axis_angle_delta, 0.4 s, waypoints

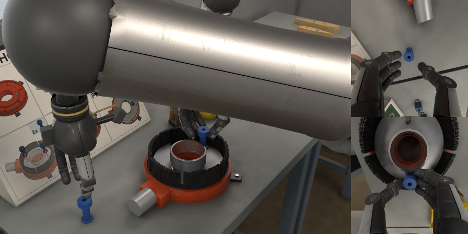R 425 -28 93, -1 -1 -100, 99 -15 -1, 26, tips 0 -22 145, 23 18 147, 0 22 147, -23 19 147. L 545 248 100, 1 0 -100, -84 55 -1, 34, tips 0 26 145, 23 -25 146, 0 -25 147, -23 -25 147. Base. Camera 121 671 593, 40 -75 -53, -88 -48 0

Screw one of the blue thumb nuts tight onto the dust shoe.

right position: 0.0 0.0 0.0; rotation: -0.01 -0.01 -1.00 42.7; gripper: 0.7; thumb: 0.0 1.8 -0.8; index: 0.0 -0.9 -0.4; middle: 0.0 -0.9 -0.3; ring: 0.0 -0.8 -0.3
left position: 0.0 0.0 0.0; gripper: 3.4; thumb: 0.0 0.1 0.0; index: 0.0 0.0 0.0; middle: 0.0 0.0 0.0; ring: 0.0 0.0 0.0
base: 0.0 0.0 0.0
